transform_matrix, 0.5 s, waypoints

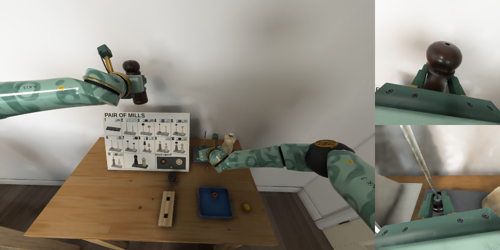R 602 -86 56, 79 22 -57, 27 -96 1, 21. L 623 197 423, 96 0 -27, 0 -100 0, 45. Base. Camera 152 1 601, 76 1 -65, 1 -100 0
right matrix: 0.551 0.268 0.790 0.602 0.159 -0.963 0.216 -0.086 0.819 0.007 -0.573 0.056; gripper: 0.021
left matrix: 0.270 0.002 0.963 0.623 0.005 -1.000 0.001 0.197 0.963 0.004 -0.270 0.423; gripper: 0.045
base: 0.000 0.000 0.000

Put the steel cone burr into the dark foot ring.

right matrix: 0.552 0.267 0.790 0.602 0.159 -0.964 0.215 -0.086 0.819 0.007 -0.574 0.056; gripper: 0.031
left matrix: 0.270 0.002 0.963 0.622 0.005 -1.000 0.001 0.196 0.963 0.004 -0.270 0.423; gripper: 0.030
